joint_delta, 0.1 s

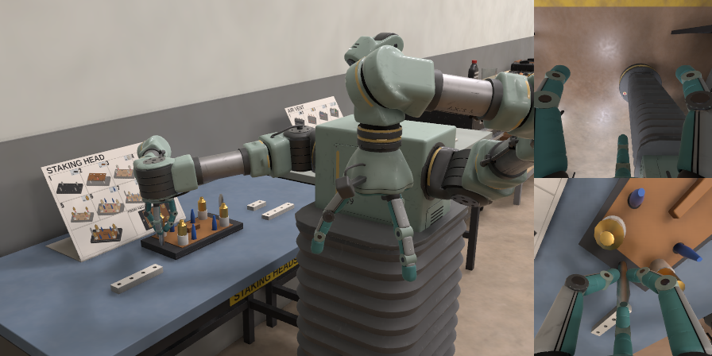R joints 83 29 95 105 61 109 -90, 175 -642 76, 0 0 -100, -18 98 0, 12, tips 0 -14 146, 12 7 147, -13 7 146. L joints 128 38 -105 89 -105 125 -53, 486 229 366, 0 0 -100, 51 -86 0, 142, tips 0 82 147, 71 -41 147, -71 -41 147. Torso joints 393. Base. Camera 1139 569 698, -74 -61 -30, -63 77 -2

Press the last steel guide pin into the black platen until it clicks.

R501500500499499500500504t500498500i502501499m498501499 B500500500
